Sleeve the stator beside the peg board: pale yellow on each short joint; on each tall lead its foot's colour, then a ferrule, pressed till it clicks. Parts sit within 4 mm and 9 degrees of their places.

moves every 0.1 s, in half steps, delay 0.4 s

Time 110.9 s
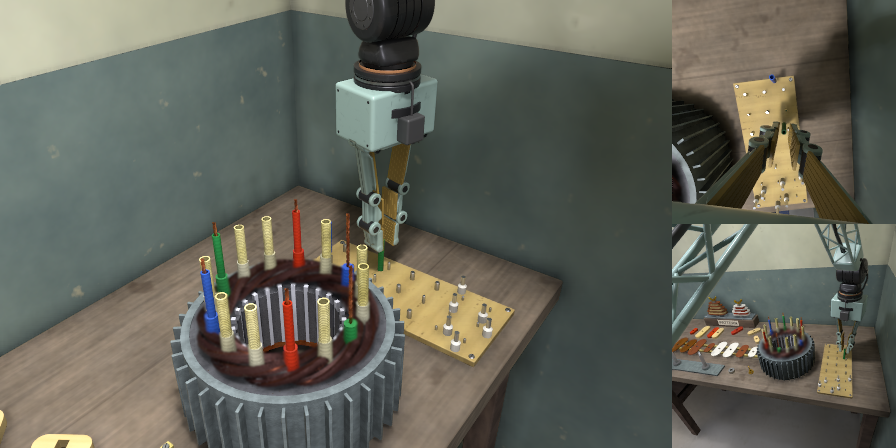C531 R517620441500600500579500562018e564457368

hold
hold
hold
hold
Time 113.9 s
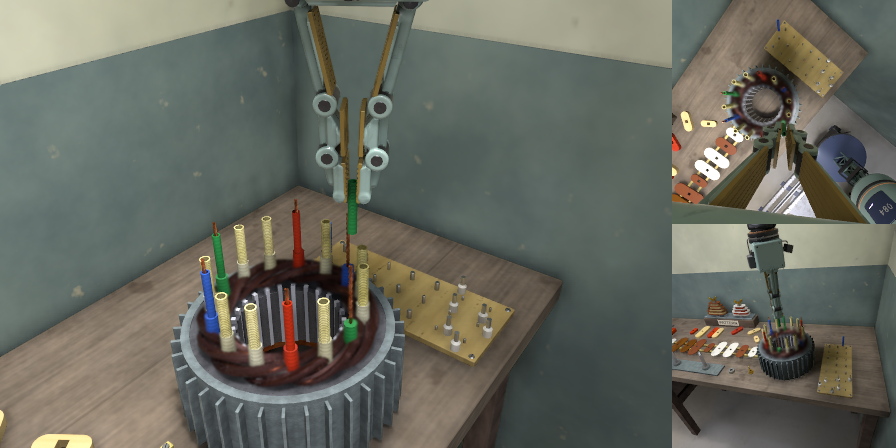C531 R504561371500600502599501489008e575404308

hold
R500506500
R500510500
R500518500
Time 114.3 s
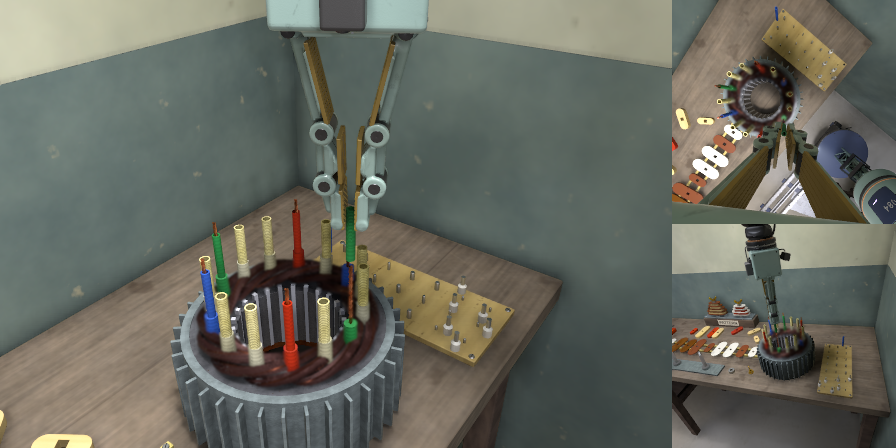C531 R504566368500600500599500488008e572406309

R500524500
R500542500
R500560500
R500570500
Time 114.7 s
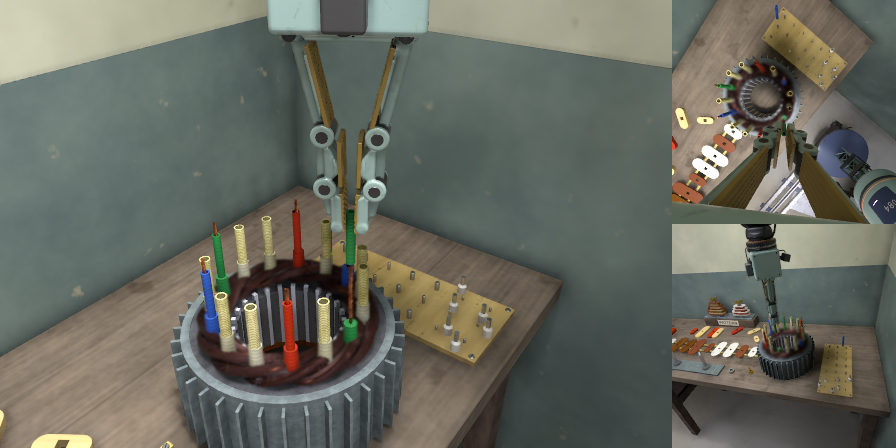C531 R504566368500600500599500488008e572406310

R499564502
R500548500
R500528500502500501510
R500510500
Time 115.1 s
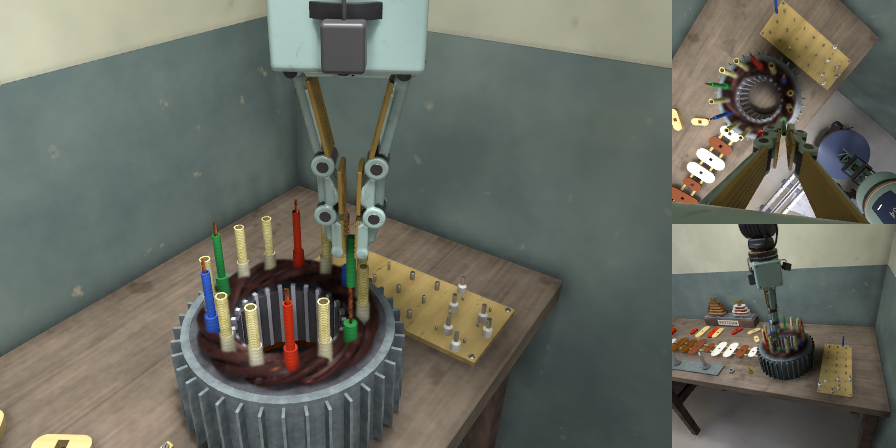C531 R504575368500600499599500489008e568409313

R500502500
hold
hold
hold
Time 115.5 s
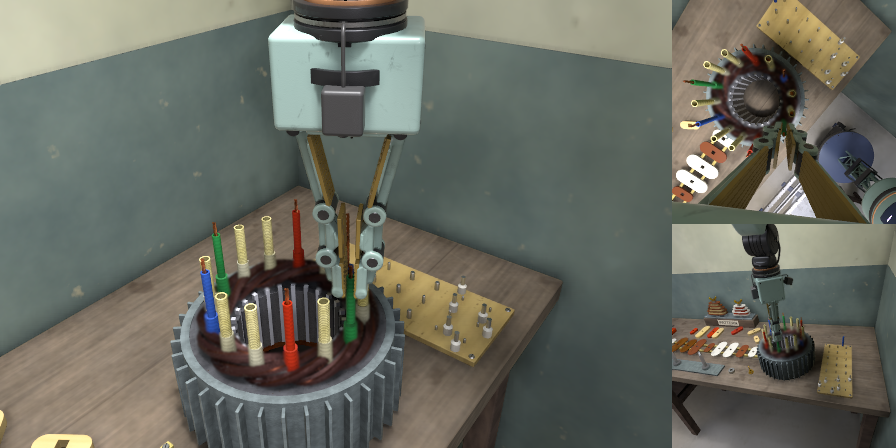C531 R504586368500600499599499488008e564414317

hold
hold
hold
hold
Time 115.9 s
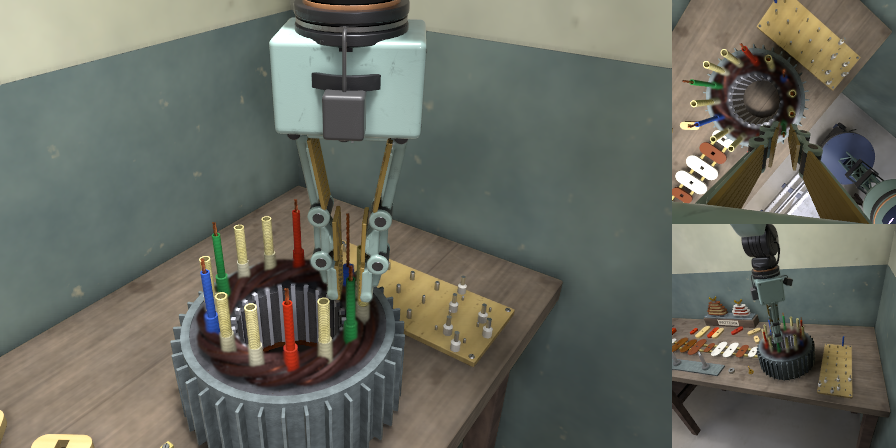C531 R504586368500600500599500488019e564414317

hold
R500488500
R500470500
R499446502
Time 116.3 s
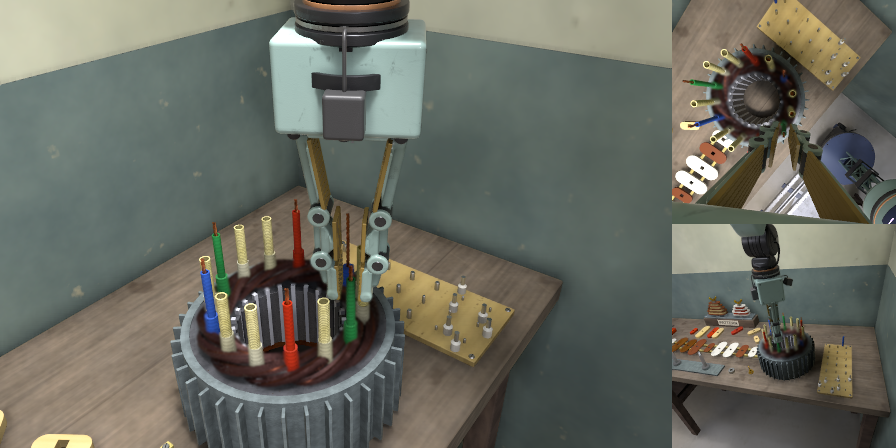C531 R504586368500600500599500488019e564414317

R499434508500496500500
R496438535500492500500
R495452563498488499500
R490476591498482499500
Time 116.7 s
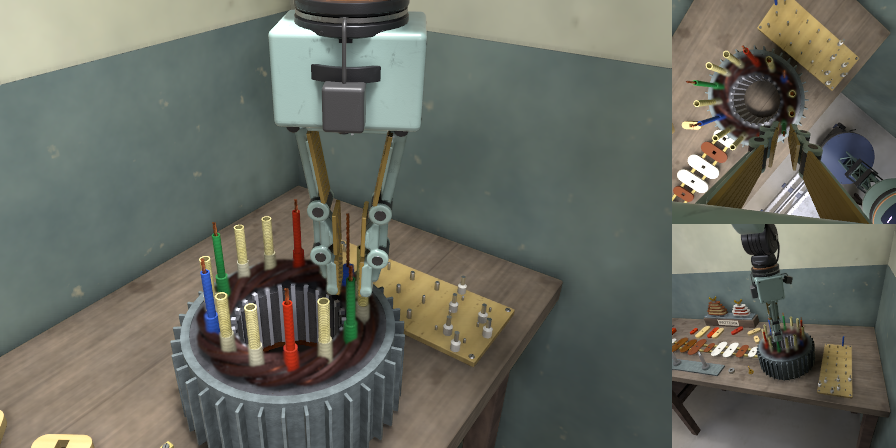C531 R504583368500600500599500488019e565413316

R489494608498478499500
R489510615500476500500
R488522616502474501500
R489530613504472502500
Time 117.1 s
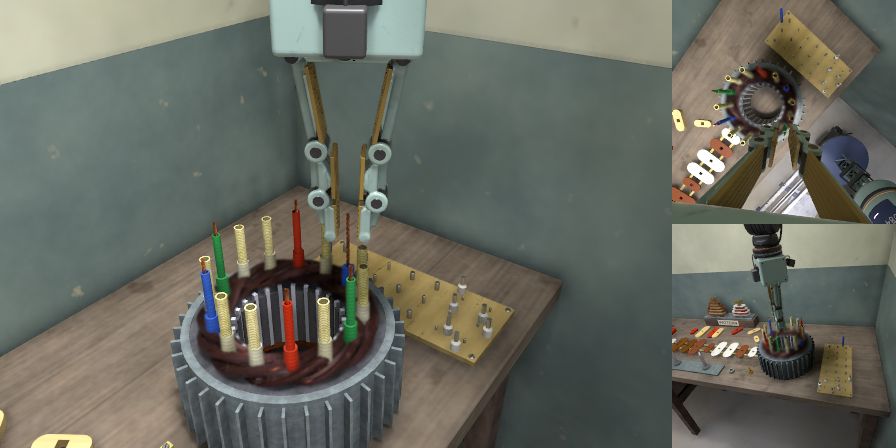C531 R503571375500600500600500494019e570409314

R489538613504472500500
R490544611504472500500
R489548608504470502500
R491554605504470502500
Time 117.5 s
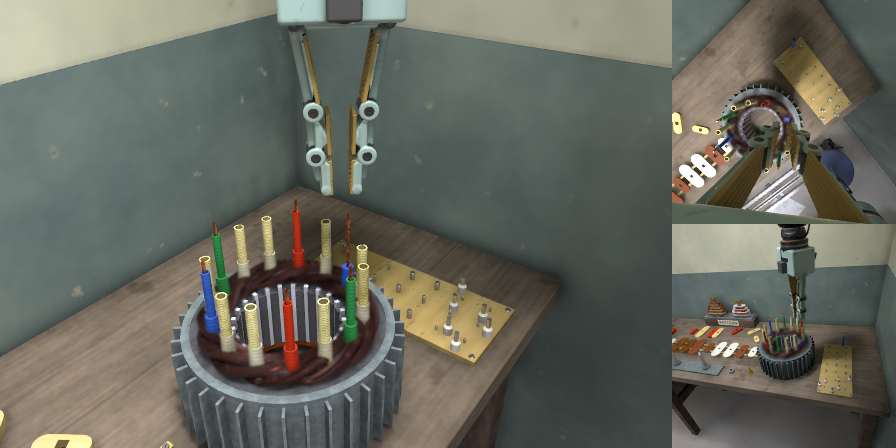C531 R501571398500600498599500511019e567419329

R490560602506472502500
R489568598506474502500
R491574594506474502500
R491584588506476502500
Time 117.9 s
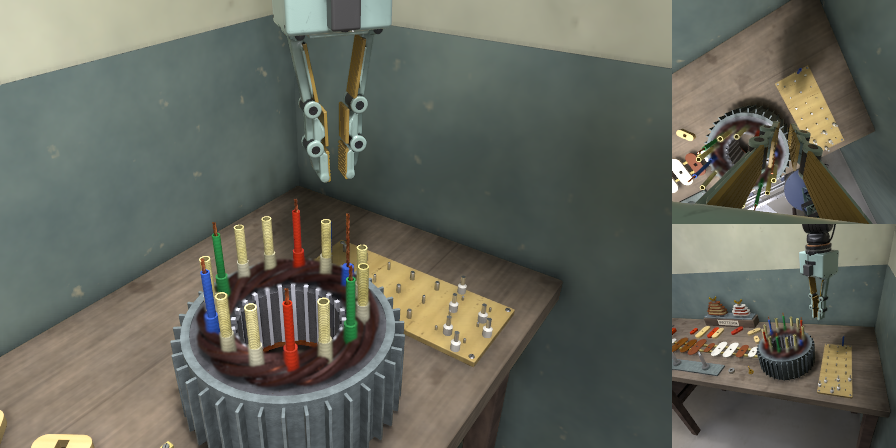C531 R499578418501600498596500529019e562433344

R492590575506478502500
R493592558506482502500
R496590542504488502500
R499570523504494502500
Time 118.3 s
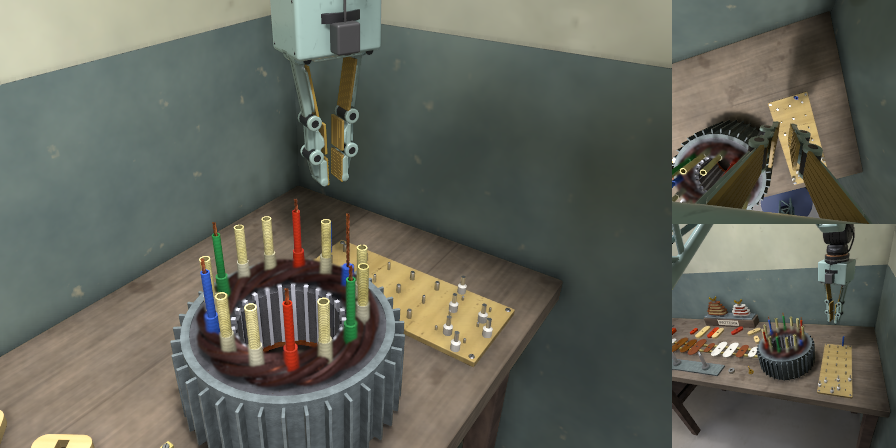C531 R497590438501600498588500548019e558451359

R500546511
R502522501
hold
R500502500
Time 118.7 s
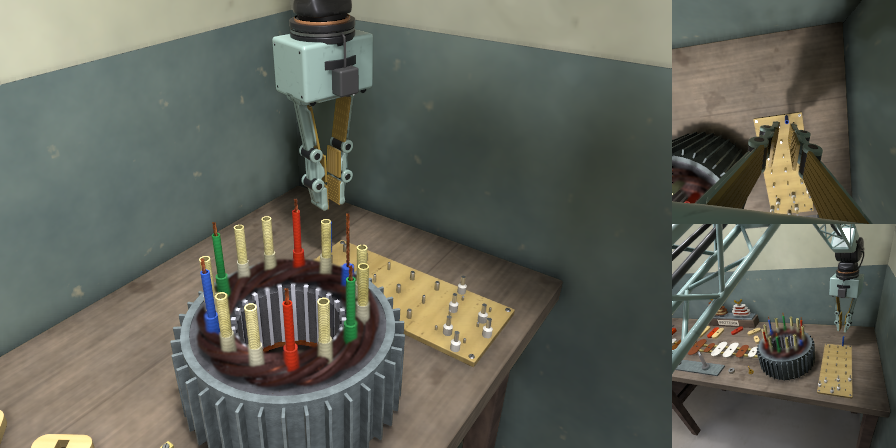C531 R495610453501600498579500561019e555470370

hold
hold
hold
R500510500
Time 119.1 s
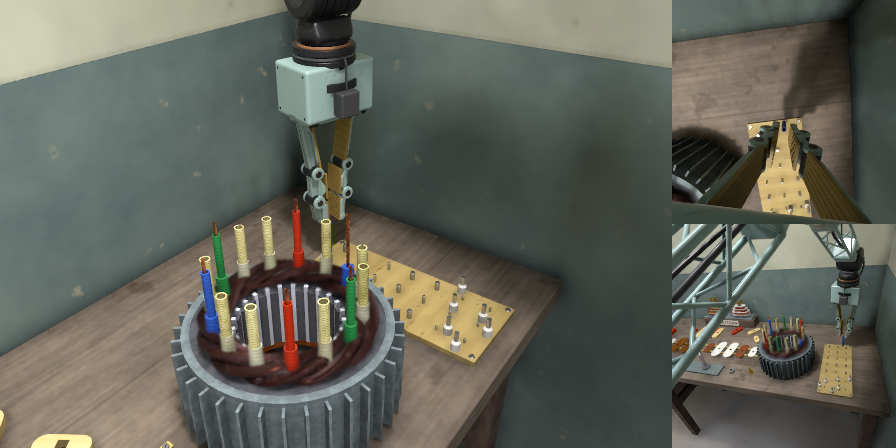C531 R496616454501600499579500562019e554473371

R500522500
R500530500
R500526500
R500514500
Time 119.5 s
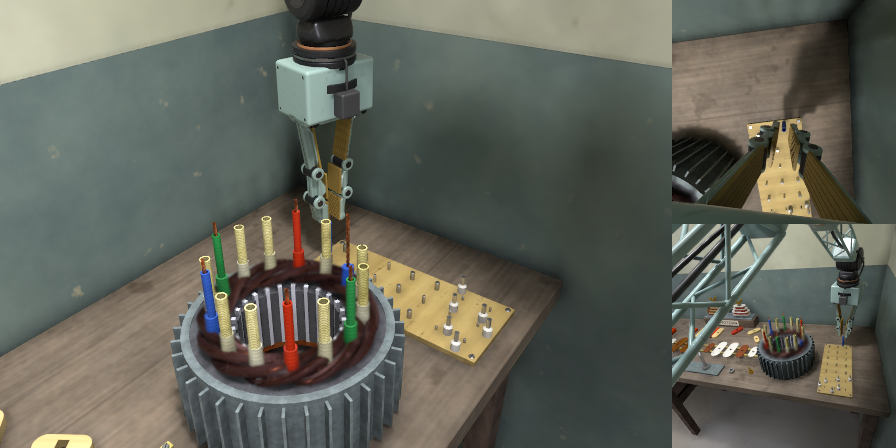C531 R496616454501600500579500562019e554472371

R500506500
hold
R500500500502500501490
hold
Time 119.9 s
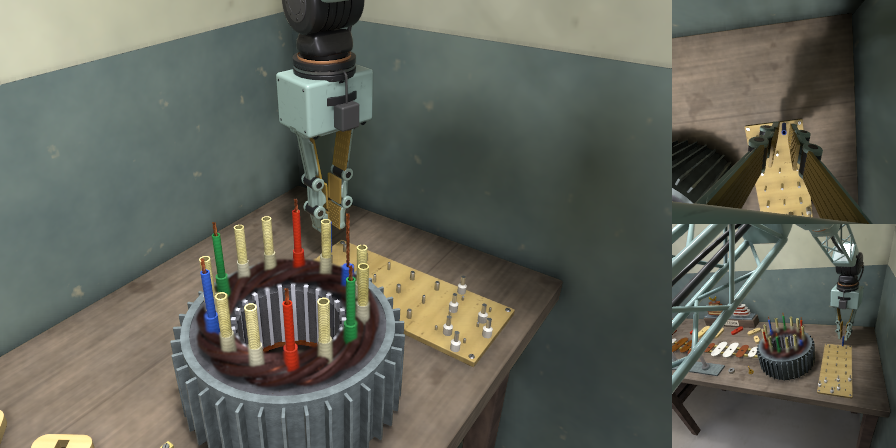C531 R496621454501600500579500562019e554475372

hold
hold
hold
hold
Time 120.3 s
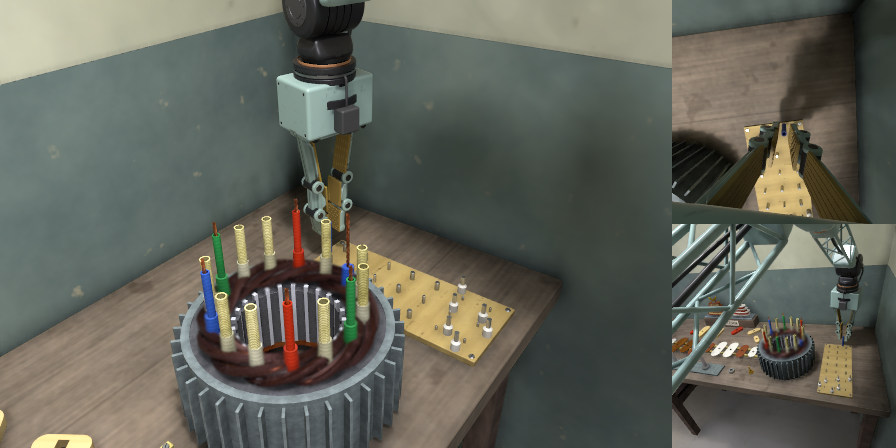C531 R496622454500600500579500562019e554475372

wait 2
R500490500
R501474498
R501452492
R503438484
R505426463
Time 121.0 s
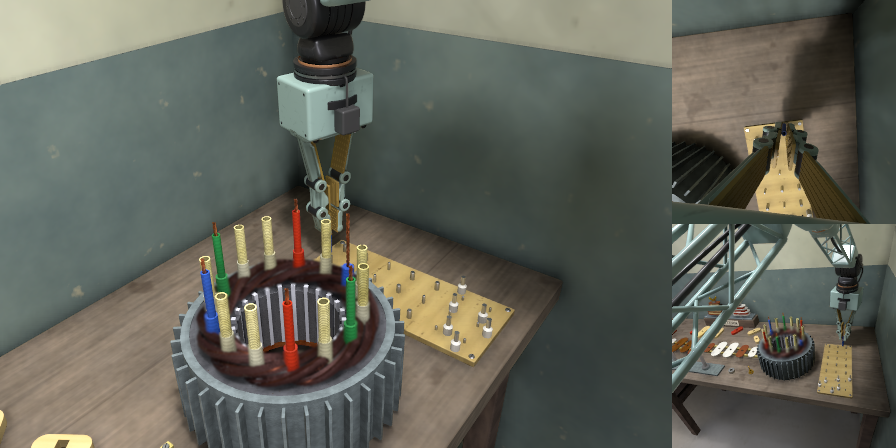C531 R496622454500600500579500562009e554475372

R508418445498500499500
R510414430
R509418426
R508424423
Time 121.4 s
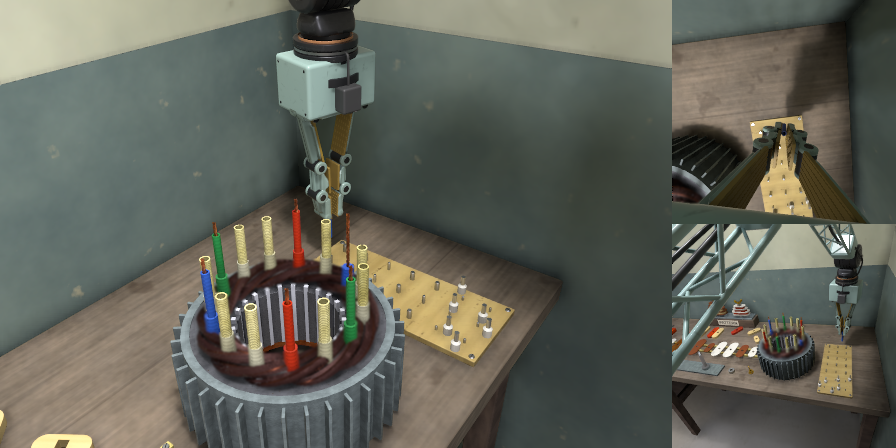C531 R496611452500600501579500562009e555468369

R509424421
R512428420
R512430416
R510432413
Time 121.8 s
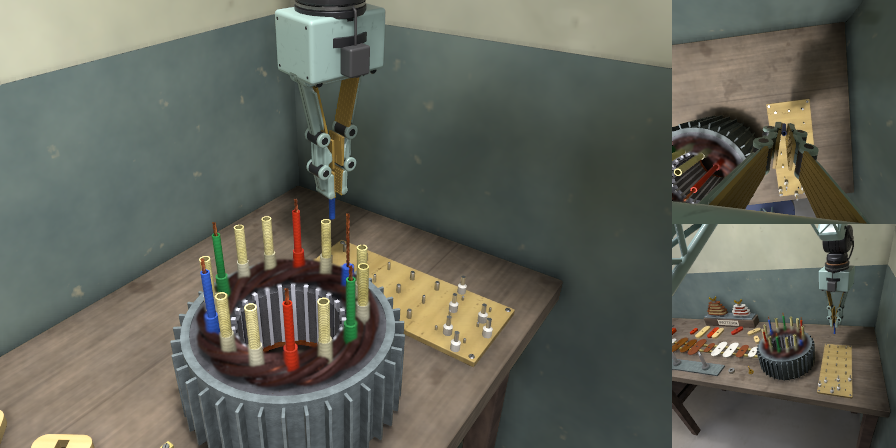C531 R497596440499600502579500562009e559450358

R512432414
R512436414
R511444411
R511458418
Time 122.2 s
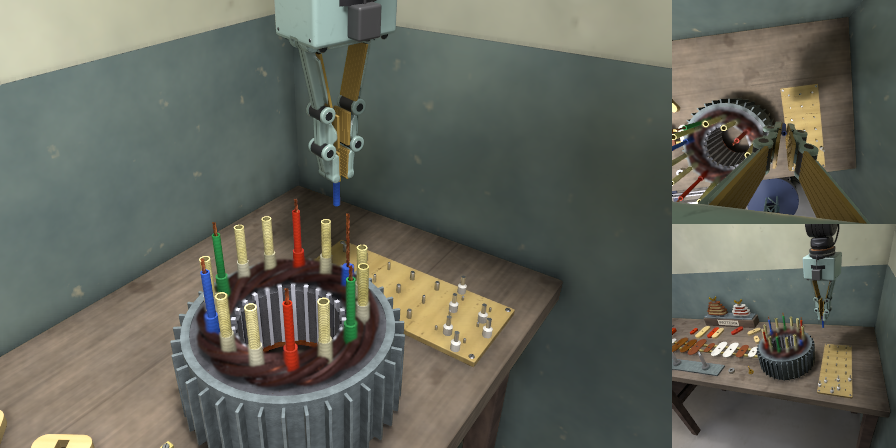C531 R500579420499600502579499562009e563432344

R509474432
R505496457
R503510477
R501512492
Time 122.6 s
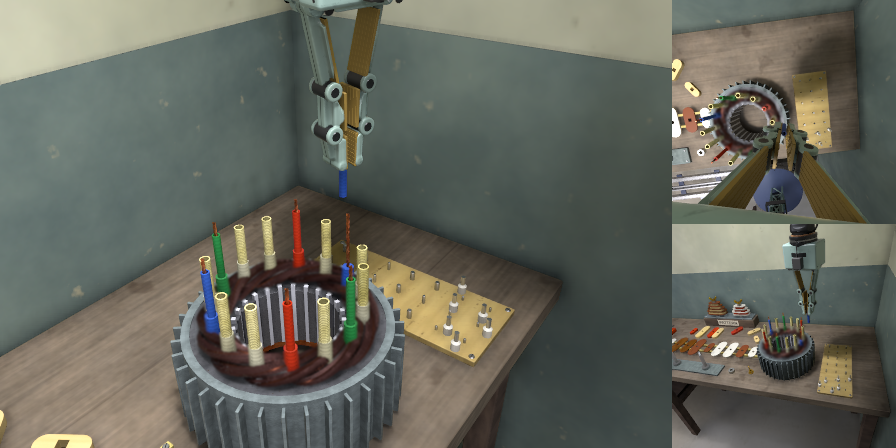C531 R502566402499600502579499562009e569418330

hold
hold
hold
R500506500
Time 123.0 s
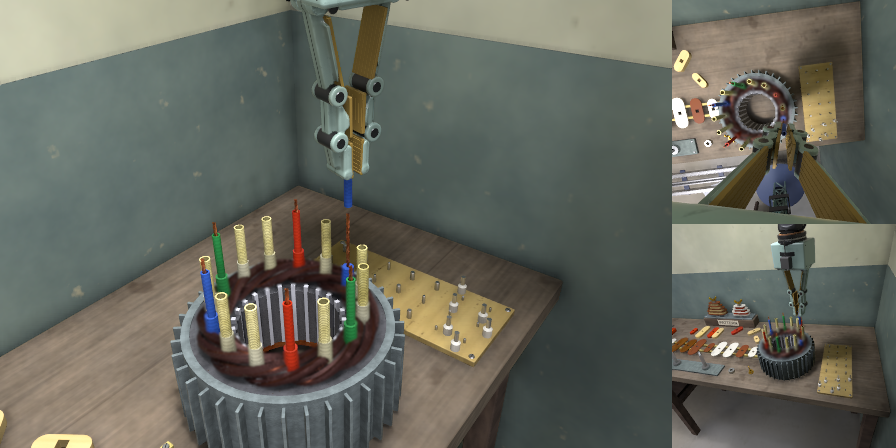C531 R503566394500600501579499562009e571413323

R498512499
R497518501
R499524502
R500542500
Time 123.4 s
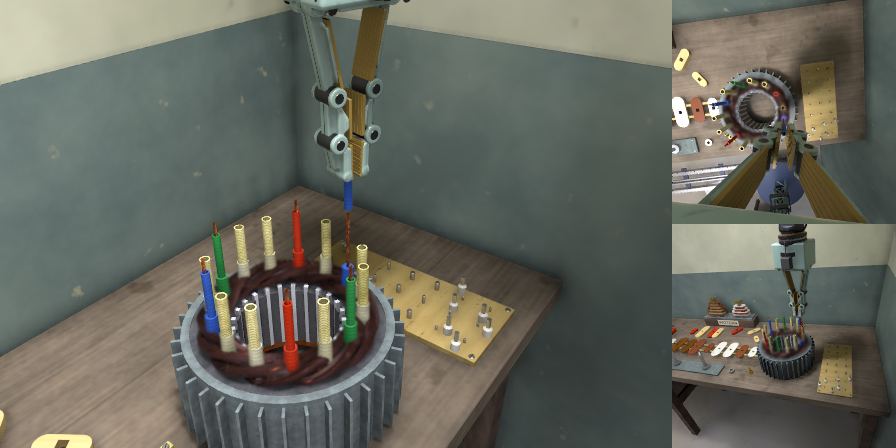C531 R503566394500600500579500562009e570414324

R500560500
R500570500
R500564500
R501548498
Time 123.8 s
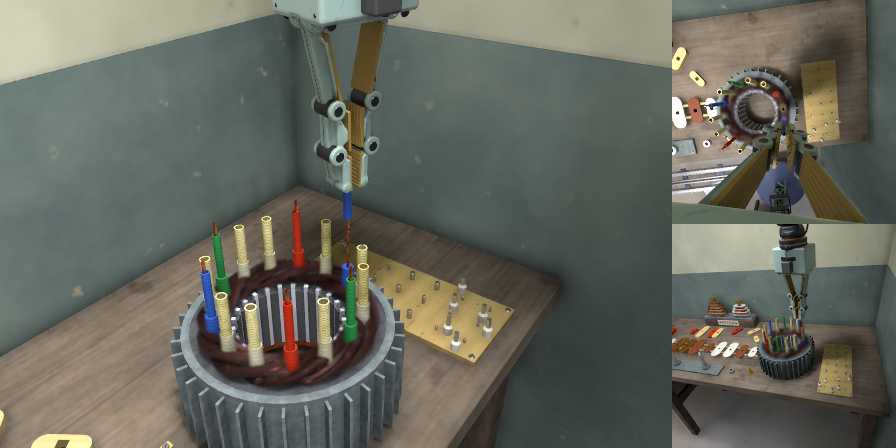C531 R503570394500600500579500562009e569415325

R500530500502500501510
hold
R500504500
hold
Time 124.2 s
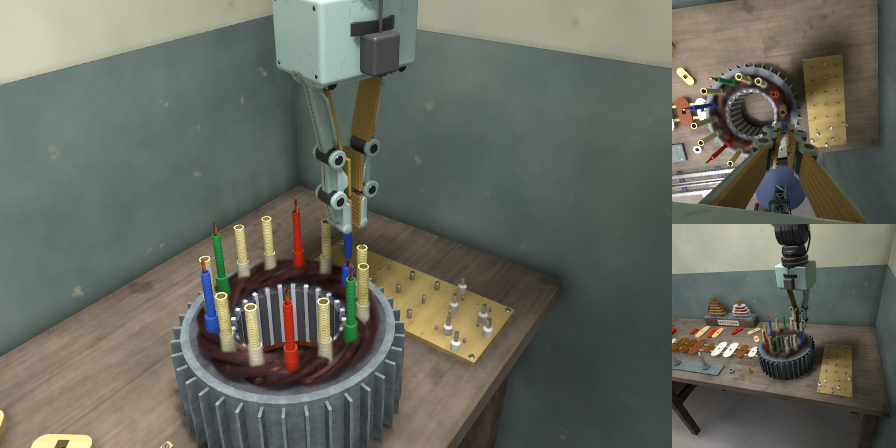C531 R503584394501600500579500562009e565421330

hold
hold
R500486500
R500470500
R503448499
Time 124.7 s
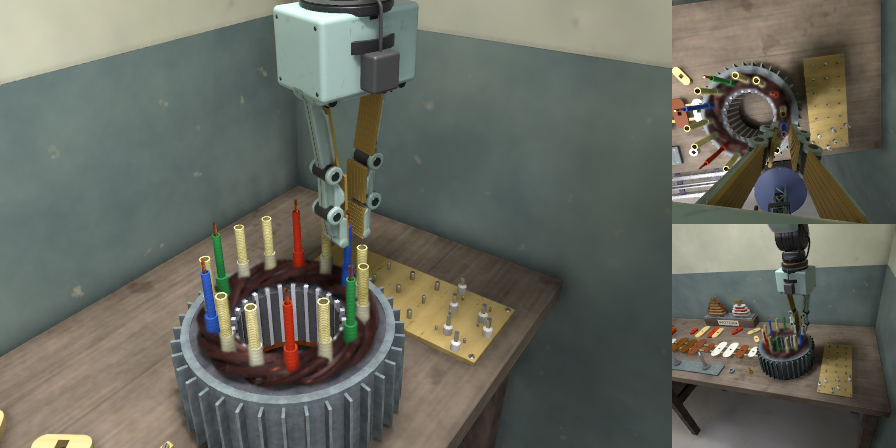C531 R503586394500600500579500562019e563422331

R511438500498498499500
R532448502
R557472504
R583506504500498500500
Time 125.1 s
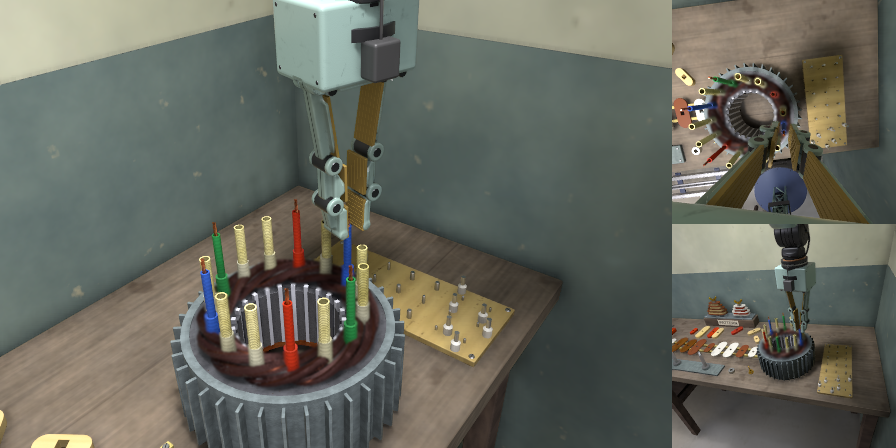C531 R503582394500600501579500562019e564421330

R597534506500496500500
R593562506498494499500
R581580504
R566594504501496498500
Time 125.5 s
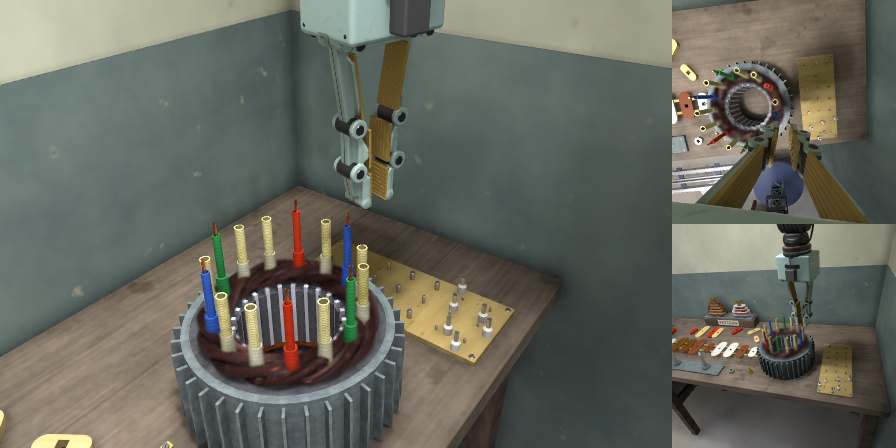C531 R509574394500600500578500562019e571415326

R555600504501494498500
R542606503501494498500
R530610502501496498500
R520604500
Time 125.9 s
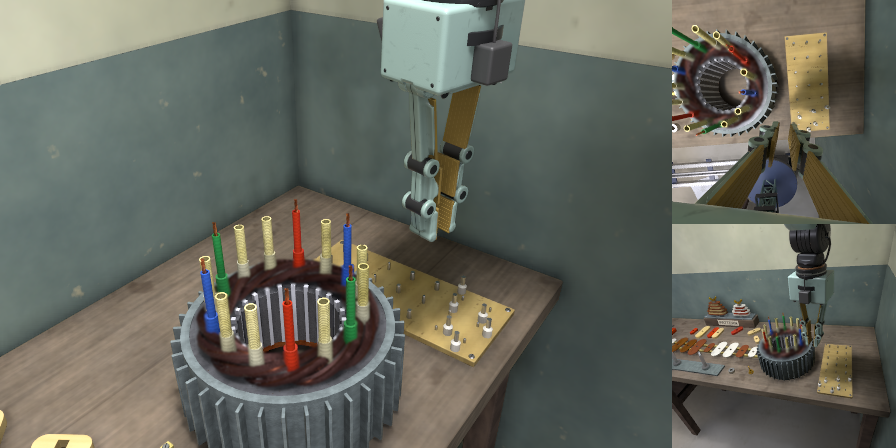C531 R530588395499600499576501565019e578414331

R511594500503498499500
R506568500
R503544499
R501518498
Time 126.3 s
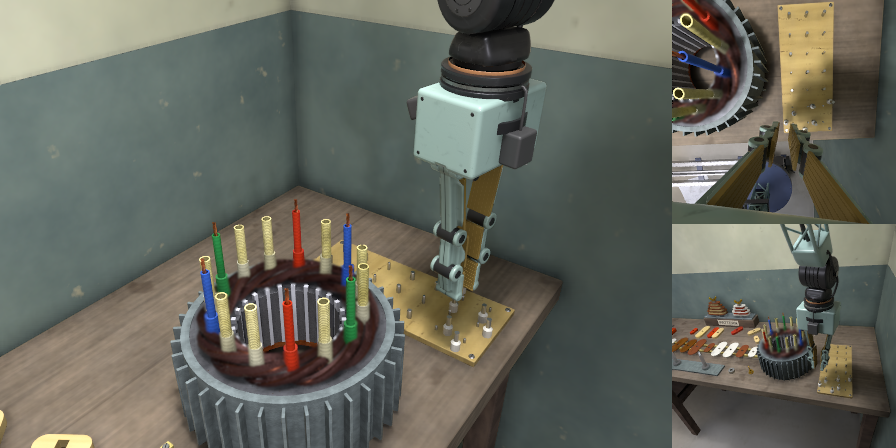C531 R538610396499600499573501568019e576424343

R501506498
hold
hold
R500510500
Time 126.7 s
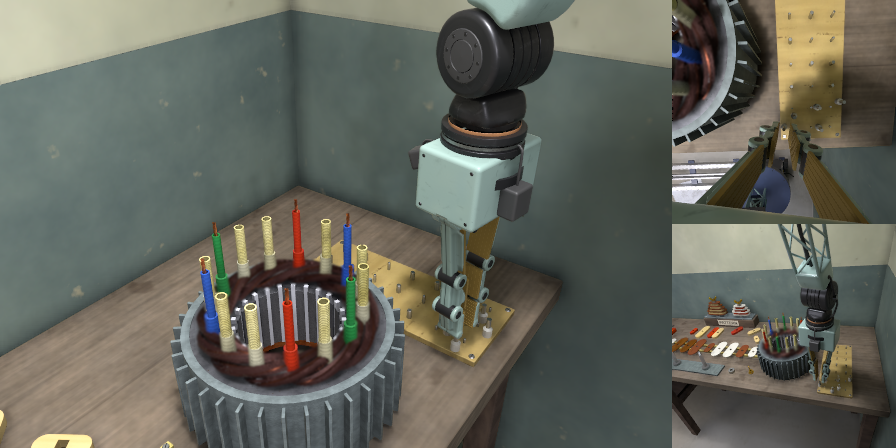C531 R539623396500600500573500568019e571433351

R500518500
R499524502
R500522500
hold
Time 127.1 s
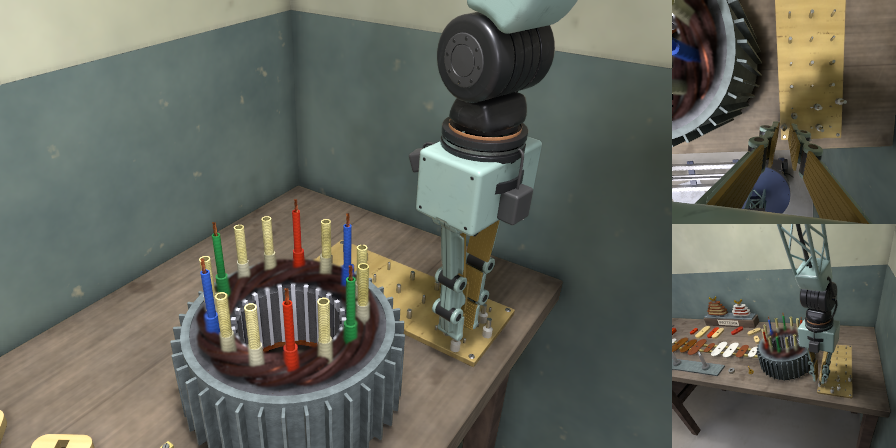C531 R539623396500600500573500568019e570434351

R500506500
hold
R500500500500500500481
hold
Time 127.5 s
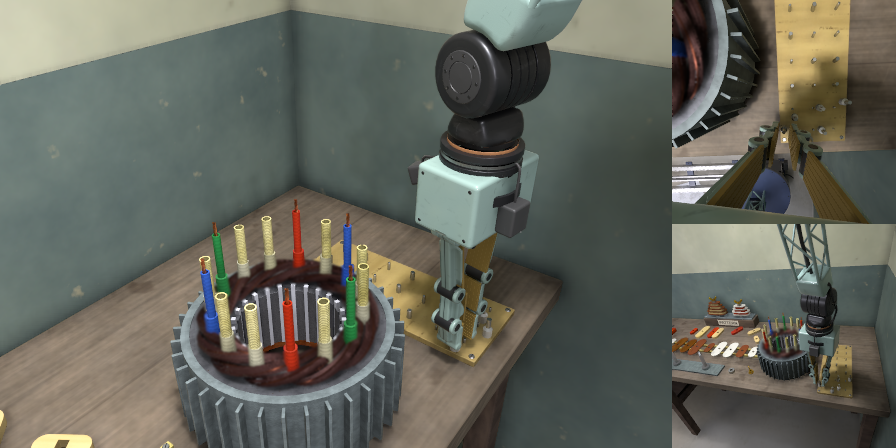C531 R539628396500600500573500568019e569437353

hold
hold
hold
hold
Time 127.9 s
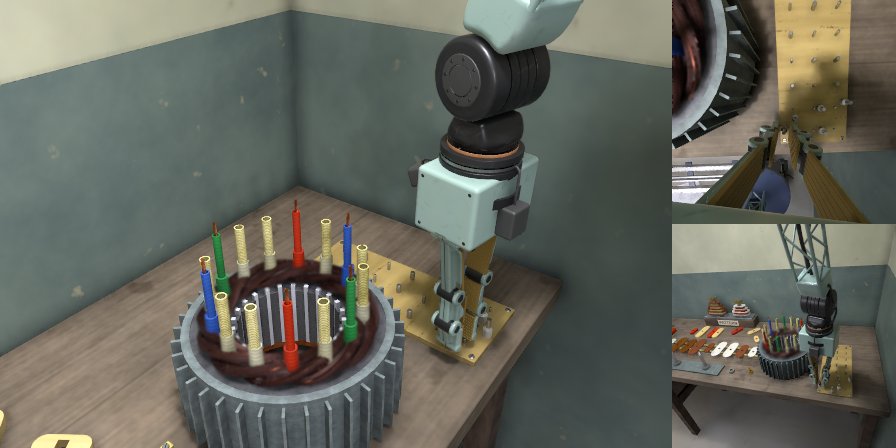C531 R539628396500600500573500568019e569437354

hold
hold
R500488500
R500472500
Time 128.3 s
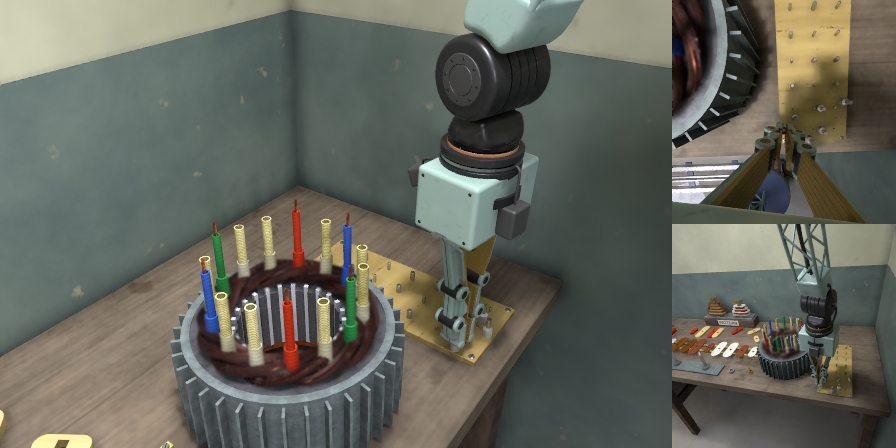C531 R539628396500600500573500568004e569437354

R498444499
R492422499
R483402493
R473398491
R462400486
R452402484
